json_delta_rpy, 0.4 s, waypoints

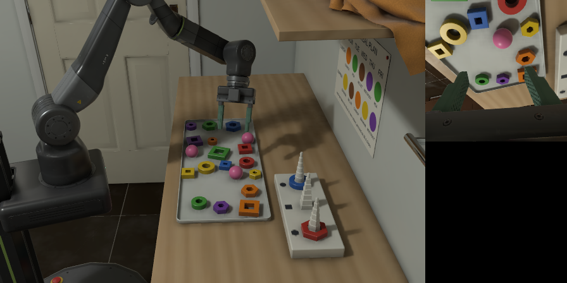R 568 -66 958, -23 -37 -90, 85 -53 0, 72. Base. Camera 154 -1232 1619, 25 83 -50, 95 -30 -3

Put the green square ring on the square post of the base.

{"arm": {"position": {"x": -18.8, "y": 96.8, "z": -87.1}, "rotation": {"roll": 0.3, "pitch": 0.1, "yaw": -5.2}}}
